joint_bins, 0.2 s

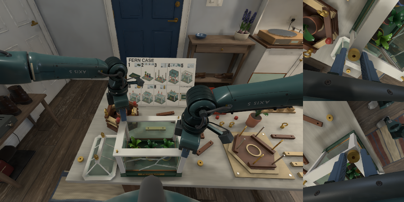R joints 95 37 -107 122 -94 76 14, 352 -114 208, -1 0 -100, -94 34 1, 30. L joints 98 25 -112 86 -81 74 -14, 502 117 209, -2 2 -100, -95 -31 1, 30. Torso joints 501. Base. Head 0 42. Camera 113 0 635, 74 0 -67, 0 -100 0

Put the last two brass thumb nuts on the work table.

128 127 128 128 128 129 213 70 129 128 127 128 129 127 43 70 128 128 128 128 128 128
